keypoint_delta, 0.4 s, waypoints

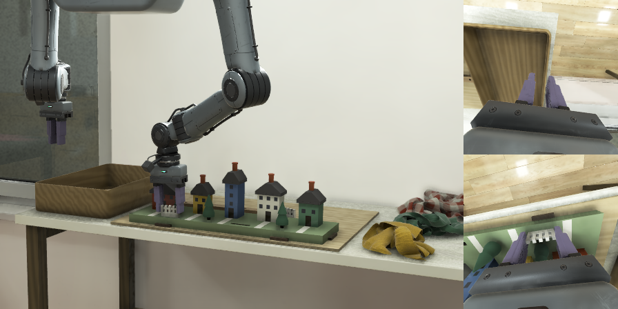R -168 458 2064, 4 100 0, -92 3 40, 54. L -544 306 2333, 0 100 0, -87 0 50, 25. Base. Camera 517, 0 15 99, 100 -1 0

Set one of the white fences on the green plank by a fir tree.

R507506502482503500500498493 L500500500
